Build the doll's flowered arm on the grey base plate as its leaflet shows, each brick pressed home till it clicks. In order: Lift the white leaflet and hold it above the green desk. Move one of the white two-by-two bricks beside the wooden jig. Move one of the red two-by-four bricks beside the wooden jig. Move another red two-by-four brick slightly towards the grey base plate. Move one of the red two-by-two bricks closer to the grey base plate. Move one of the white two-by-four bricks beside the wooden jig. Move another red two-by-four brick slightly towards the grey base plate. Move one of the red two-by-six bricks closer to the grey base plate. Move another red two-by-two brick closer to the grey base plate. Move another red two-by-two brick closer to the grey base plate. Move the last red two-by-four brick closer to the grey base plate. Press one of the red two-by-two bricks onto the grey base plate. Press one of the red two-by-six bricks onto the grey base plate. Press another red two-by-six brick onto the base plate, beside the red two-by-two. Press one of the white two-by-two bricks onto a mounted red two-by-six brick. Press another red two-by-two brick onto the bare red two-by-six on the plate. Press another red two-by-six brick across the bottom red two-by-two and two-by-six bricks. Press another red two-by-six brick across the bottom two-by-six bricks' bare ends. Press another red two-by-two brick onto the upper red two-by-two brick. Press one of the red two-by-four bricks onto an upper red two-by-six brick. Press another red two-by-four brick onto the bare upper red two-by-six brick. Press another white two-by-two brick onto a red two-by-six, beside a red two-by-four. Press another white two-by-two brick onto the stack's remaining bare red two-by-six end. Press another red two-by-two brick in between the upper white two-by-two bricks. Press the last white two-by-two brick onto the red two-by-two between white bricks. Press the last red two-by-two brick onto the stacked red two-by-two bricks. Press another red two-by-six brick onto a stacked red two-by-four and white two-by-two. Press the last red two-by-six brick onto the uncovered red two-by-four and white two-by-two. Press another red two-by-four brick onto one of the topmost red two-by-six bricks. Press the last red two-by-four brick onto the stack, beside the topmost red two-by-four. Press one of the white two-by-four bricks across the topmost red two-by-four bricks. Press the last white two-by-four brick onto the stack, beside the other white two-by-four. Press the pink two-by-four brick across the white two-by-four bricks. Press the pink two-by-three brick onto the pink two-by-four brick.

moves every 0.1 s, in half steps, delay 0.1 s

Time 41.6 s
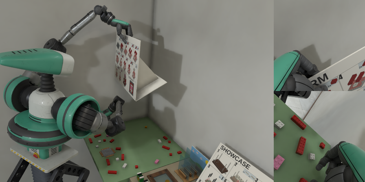C522 R450711586494599516406499465010t515529624i516565626m506543574r490540566l479539559e475661509 L489551552528591471405523479000t516465624i521452625m504454623r488456621l472451609e388567555

R509500501 Li497523487m501512491r500501499
R525502506500504500500
R528508508
R516514505
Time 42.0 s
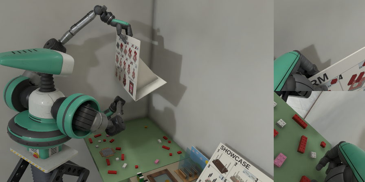C522 R454711587494599516406499467010t515529624i516565626m506543574r490540566l479539559e476660510 L489551552528591471405523479000t516465624i521452625m504454623r488456620l472451609e388567555

R504518500
R500522500
R498520499
R498514499
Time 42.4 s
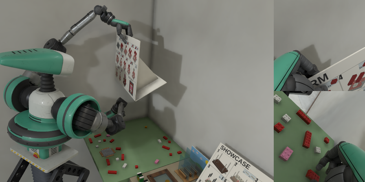C522 R455716588494599516406499467010t515529624i516565626m506543574r490540566l479539559e475660511 L489551552528591471405523479000t516465624i521452625m504454623r488456620l472451609e388567555

hold
R500502500
hold
hold
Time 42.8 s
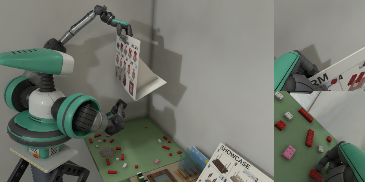C522 R455717587494599516406499467010t515529624i516565626m506543574r490540566l479539559e474660511 L489551552528591471405523479000t516465624i521452625m504454623r488456620l472451609e388567555

hold
hold
R500500500 Lt501473488
R500502500
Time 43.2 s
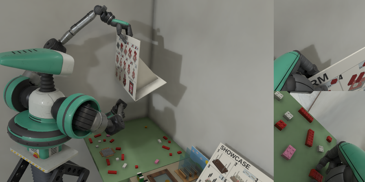C522 R455717588494599516406499467010t515529624i516565626m506543574r490540566l479539559e474660511 L489551552528591471405523479000t516465624i521452625m504454623r488456620l472451609e388567555

hold
hold
hold
R498502499
R498504499
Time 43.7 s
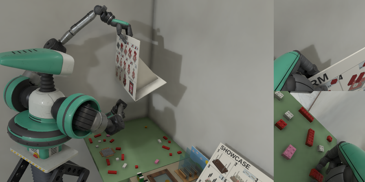C522 R455718588494599516406499467010t515529624i516565626m506543574r490540566l479539559e474660511 L489551552528591471405523479000t515465624i521452625m504454623r488456620l472451609e388567555

hold
hold
hold
R497502501500502500500t500504500i500494500
hold
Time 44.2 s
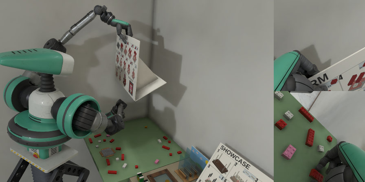C522 R455718588494599516405499467010t515529624i516564626m506543574r490540566l479539559e474660511 L489551552528591471405523479000t515465624i521452625m504454623r488456620l472451609e388567555

R497502501i500494500
Rt500504500i501493499
Rt500501500i501496499
Rt500506498i501493497m500500499r500500499l500500499
Rt501510497i502489496m500500497r500500497l500500497
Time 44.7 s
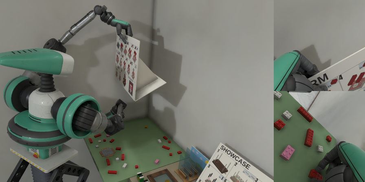C522 R454718588494598516405499468005t515532625i516559626m506543574r490540566l479539559e474660511 L489551552528591471405523479000t515465624i521452625m504454623r488456620l472451609e388567555

Rt501511496i502489496l501500497
Rt501511497m500500497r500500497
Rm500500497r500500497l501501498
R501498498m500500497l500500498
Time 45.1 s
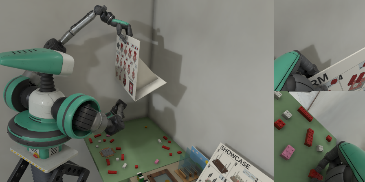C522 R454718588494598516405499468004t515532624i516558625m506544571r491540563l479540556e474660511 L489551552528591471405523479000t515465624i521452625m504454623r488456620l472451609e388567555

R501482498m500500497r500500497l500500498
R497468493500496500500t501509497i501491497m500500497r500500497l500500498
R490468470500490500500t500506499i500495499m500500497l500501498
R483484447500484500500t500505499i500496499m500501498r499501499e534520462
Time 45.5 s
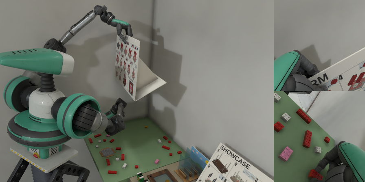C522 R454713587494598516406499466004t515532624i516558625m507544567r491540559l479540554e476662508 L489551552528591471405523479000t515465624i521452625m504454623r488456620l472451609e388567555

R483508455500486500500t501505499i501495499r499502500e527514470
R491526476500488500500t501507498i501493498r499502500
R496528491499492502500t501505498i501494498r500501499
R498520496i500495499
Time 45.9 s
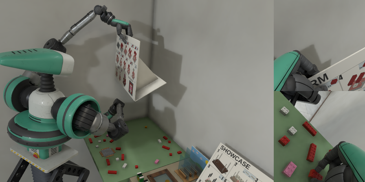C522 R451716579492598516410500457005t516532624i516559626m507545565r490542559l479541553e479664504 L489551552528591471405523479000t515465624i521452625m504454623r488456620l472451609e388567555

R498510499500498500500m500500501r500500501l500500501
hold
Ri501494498 Lt502473489m501511492r500500499
Rt500505499i501495498
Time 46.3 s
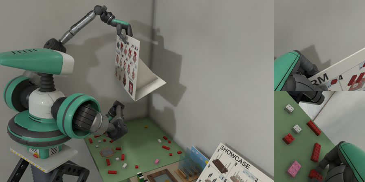C522 R451718579492598516410500456005t516532624i516559626m507545566r490542559l478541553e479664505 L489551552528591471405523479000t515465624i521452625m504454623r488456620l472451609e388567555

Rt500504500i500496499
Rt500501500i500499500
Rt500500499i500501500
Rt500499499i500502500 Lr500500501
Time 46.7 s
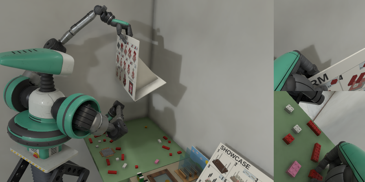C522 R451718579492598516410500456006t515531624i516559626m507545566r490542559l478541554e479664504 L489551552528591471405523479000t515465624i521452625m504454623r488455620l472451609e388567555

Rt500498500i499502500
Rt500498500i499503500 Lt501473488r501502499
Rt500497500i499504500
Rt500498500i499505500
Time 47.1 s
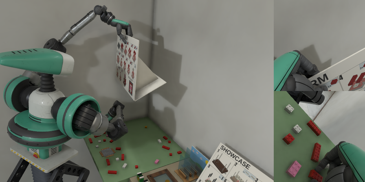C522 R451718579492598516410500456009t515529624i515561626m507545566r490542559l478541554e479664505 L489551552528591471405523479000t515465624i521452625m504454623r488455620l472451609e388567555

Rt500501500 Lr499500500
Rt500503500i499503500
R500498500
Ri500502501
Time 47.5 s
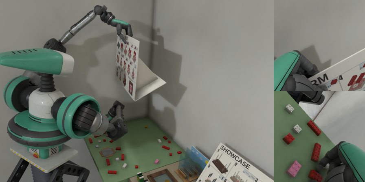C522 R451718579492598516410500456010t515530624i515564626m507545566r490542559l478541554e479664505 L489551552528591471405523479000t515465624i521452625m504454623r487455620l472451609e388567555

R500494500i500501500m500500501r500500501
R498480499502500501500t500499501m500500502r500500502l500499502
R489464498503502502500l500499504e517496491
R455462494510506503500i500499500m500500502r500500502e519504481
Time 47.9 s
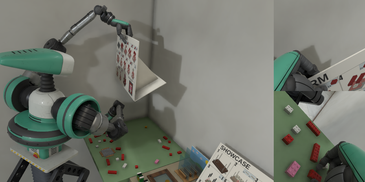C522 R451715579491598516410499456011t515530624i515566626m507545568r490542561l478540555e480664504 L489551552528591471405523479000t515465624i521452625m504454623r487455620l472451609e388567555

R417466490515508507500m500500502r500500502l501499503e508520472
R401482487516508508500r500500502l501499502
R402496488515508507500m500500502r500500502l501500502
R428506492513508506500m499500502 Lr501502500
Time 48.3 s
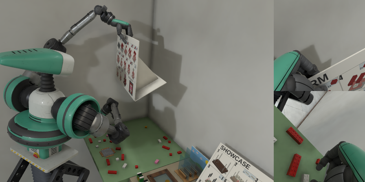C522 R434710578489596527408501461011t515529625i515565626m507544570r490542563l479539559e480669498 L489551552528591471405523479000t515465624i521452625m504454623r487455620l472451609e388567555

R454510495509506505500m499500502r500499501
R480508498m500500502r500499501
R494502499502500501500m500500502
Rm500500502r500499501
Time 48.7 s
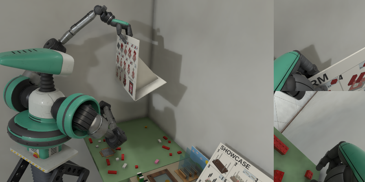C522 R425711577488594532407500464011t515529625i515565626m506544572r490541565l479539560e478672496 L489551552528591471405523479000t515465624i521452625m504454623r488456621l472451609e388567555

hold
R498502499m500499501
R496512500500496500500
R493524500500494500500
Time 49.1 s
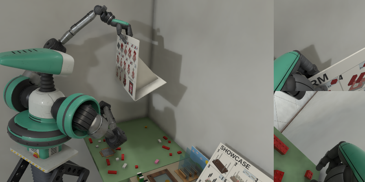C522 R425712577488594532407501464010t515529625i515565626m506544574r490540566l479539560e477672496 L489551552528591471405523479000t515465624i521452625m504454623r488456621l472451609e388567555

R493526500
R497524501
R500518500
R500510500
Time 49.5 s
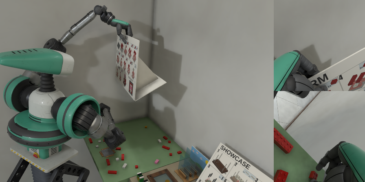C522 R424717577487594532408500461010t515529625i515565626m506543574r490540566l479539560e476673497 L489551552528591471405523479000t515465624i521452625m504454623r488456621l472451609e388567555

R498504499
hold
Rt500499500
hold
hold
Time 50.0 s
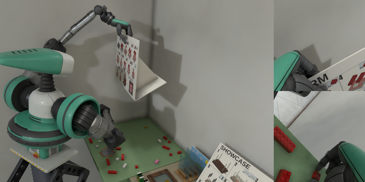C522 R424718577487594532408501461010t515529625i515565626m506543574r490540566l479539560e476673496 L489551552528591471405523479000t515465624i521452625m504454623r488456621l472451609e388567555

R500502500
Rt500500499
R500504500
hold
Ri500500499
Rt500500501
Rt500501501i500496500
R500502500500498500500t500503501i500497501
R497502501t500504500i500497500
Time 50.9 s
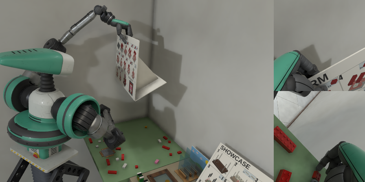C522 R424718577487594532408500461009t515530624i515563625m506543574r490540566l479539560e476673496 L489551552528591471405523479000t515465624i521452625m504454623r488456621l472451609e388567555

Rt501506500i501494500
Rt501506500i501494500
Rt501501500i500499500
Rt501506498i501495498r500500499l500500499
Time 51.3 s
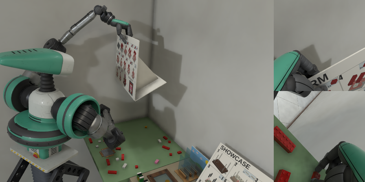C522 R424718577486594532408500461004t515533625i516560626m506543574r490540566l479539560e476673497 L489551552528591471405523479000t515465624i521452625m504454623r488456621l472451609e388567555

Rt501510496i501491496m500500497r500500497l500500497
Rt502512496i502488496
Ri502489496m500500497r500500497l501500497
Rt501511497i502488496m500500497r500500497l501501498
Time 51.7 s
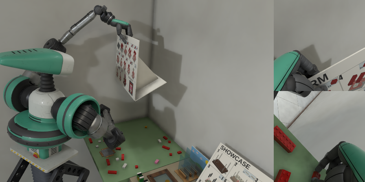C522 R424718577486594532408500461003t515534624i516560625m506543571r490540563l479539557e476673497 L489551552528591471405523479000t515465624i521452625m504454623r488456621l472451609e388567555

R500500500m500500497l501501498
R503482499m500500497r500500497l500500498
R510464492500498500500t501510497i502490497m500500497l500500498
R534456467500496500500t501507498i501494498m500500497r500501497l500500498
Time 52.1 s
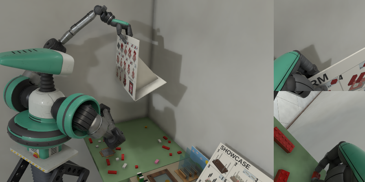C522 R425714577486594532408500460003t515534624i516559625m506544567r490540559l479540554e477672496 L489551552528591471405523479000t515465624i521452625m504454623r488456621l472451609e388567555

R563466442500496500500t501506499i501495499r500501499l500501499
R578488428500496500500m500501499r500502500
R578512428498494499500t501507498i501493498
R557530448t501508497i501491497m500501499r499501499 Lt502473489m501510493r500502498
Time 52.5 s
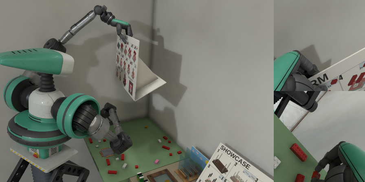C522 R439711563486594532410501457004t515534625i516560626m507544565r490542558l479541553e488673483 L489551552528591471405523479000t515465624i521452625m504454623r488456621l472451609e388567555

R531536472498496499500t501509497i501490497m500500498r499501498l500501499
R512530488t501508498i501492498m500500498
R503522495t501505499i501495499m500500499
Rm500500502r500500501l501499501
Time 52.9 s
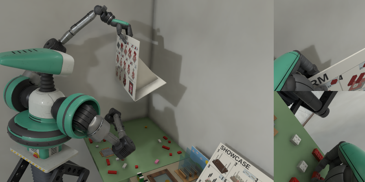C522 R443718559485594531410500456004t515533624i516560626m507545564r490543557l478542552e489674479 L489551552528591471405523479000t515465624i521452625m504454623r488456620l472451609e388567555

hold
R500502500500500500500t501507498i501494498
Ri500494498r500500501
Rt500505499i500495499
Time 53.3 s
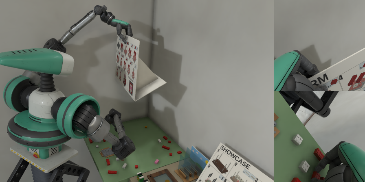C522 R443718559485594531410500456004t515533624i516560626m507545566r490542558l479541553e489674479 L489551552528591471405523479000t515465624i521452625m504454623r487456620l472451609e388567555

Rt500502500i500498500
R500500500t500499500i501501500r500500499
Rt500499500i500502500
Rt500498500i500503500
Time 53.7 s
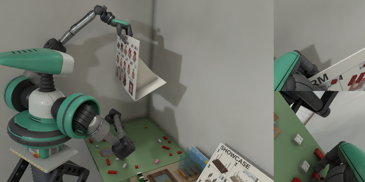C522 R443718559485594531410500456006t515531625i516561626m507545566r490542558l479541553e489674479 L489551552528591471405523479000t515465624i521452625m504454623r487456620l472451609e388567555

Rt501498500i500503500
Rt501497500i500505500
Ri499505500
Rt500497499i499505500
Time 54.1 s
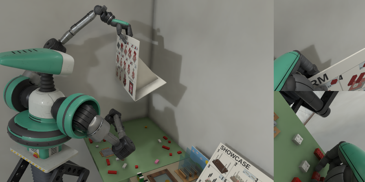C522 R443718559485594531410500456010t515529625i516563625m507545566r490542558l479541553e489674479 L489551552528591471405523479000t515465624i521452625m504454623r487456620l472451609e388567555

Rt500498500
Rt500498500
Rt500501500 Li497524486
R500496500t500504499i500498499m500499508r500498508l500498506
R500482500500502500500t501507499i501494499m500499506r500499505l500499504
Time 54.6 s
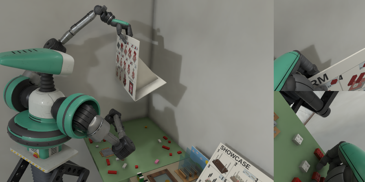C522 R443718559485594531410500456013t515528624i515567625m507545566r490542558l479541553e489674479 L489551552528591471405523479000t515465624i521452625m504454623r487456620l472451609e388567555

R507464500499510502500t501505499m500500502r500500502l500500501
R539454498493526503500t500504499i500495499m500500497r500500497l501501498
R572456497491542504500t500497501i499503501m499500503r500499503l501499503
R600470497490552505500t500495501m500499504r500500502l500500502
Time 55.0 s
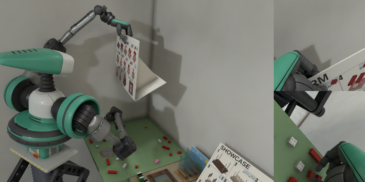C522 R449710559488595530405498468004t515534623i516561624m507544569r490541561l479540556e493672475 L489551552528591471405523479000t515465624i521452625m504454623r487456620l472451609e388567555

R614488496489554507500t500495501r500501503l500500502
R620498498487556506500m500500502r500500502l500500501
R620500498487558506500
R620500498487558506500
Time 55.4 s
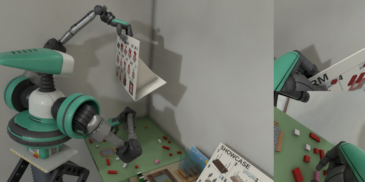C522 R474708558495597525401493509010t515529624i515565625m507543574r490540566l479539559e499669465 L489551552528591471405523479000t515465624i521452625m504454623r487456620l472451609e388567555

R620500498488556504500
R619500499488556504500
R620500498488558504500
R620498498488558504500
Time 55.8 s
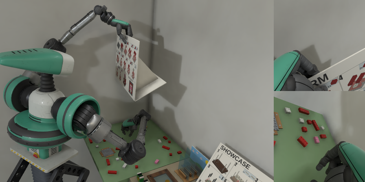C522 R499708557500599517414491550011t515529624i515565625m506543575r490540566l479539559e502665460 L489551552528591471405523479000t515465624i521452625m504454623r487456620l472451609e388567555

R619498499490556505500e518478497
R621500501488556504500
R619502499488556504500
R610504499489552503500
